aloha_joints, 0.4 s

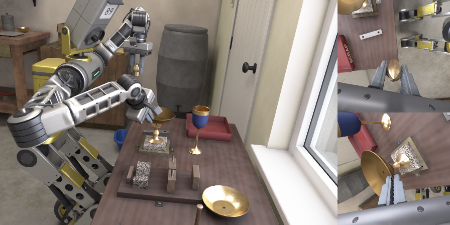R joints 49 84 -33 130 -67 64 -112, 363 -207 149, 29 62 -73, -31 -66 -68, 3. L joints 140 23 -95 109 138 -91 155, 275 37 262, 0 1 -100, -94 33 1, 28. Torso joints 238. Base. Camera 430 -1142 550, 0 93 -37, 100 4 9
[2.442, 0.401, -1.653, 1.904, 2.413, -1.584, 2.703, 0.25, 0.849, 1.474, -0.578, 2.270, -1.174, 1.117, -1.957, 0.03, 0.238, 0.000, 0.000, 0.000]

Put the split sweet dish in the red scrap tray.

[2.442, 0.402, -1.653, 1.905, 2.413, -1.584, 2.703, 0.00, 1.003, 1.222, -0.606, 2.309, -1.400, 1.247, -1.600, 0.00, 0.238, 0.000, 0.000, 0.000]
